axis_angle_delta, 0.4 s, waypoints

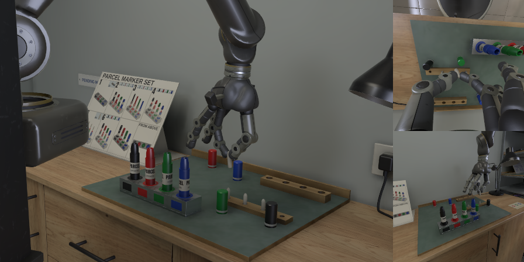R 417 -309 176, 4 7 -100, 42 90 8, 2, tips 0 -14 174, 30 96 175, 0 11 177, -30 99 174. Base. Camera -653 -564 480, 93 29 -23, 31 -95 2

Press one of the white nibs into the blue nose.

position: -1.0 9.1 2.3; rotation: 0.82 0.56 0.14 0.5; gripper: 0.0; thumb: 0.0 3.5 -2.1; index: 0.0 -0.2 0.1; middle: 0.0 -5.2 -4.0; ring: 0.0 -0.4 0.2
base: 0.0 0.0 0.0
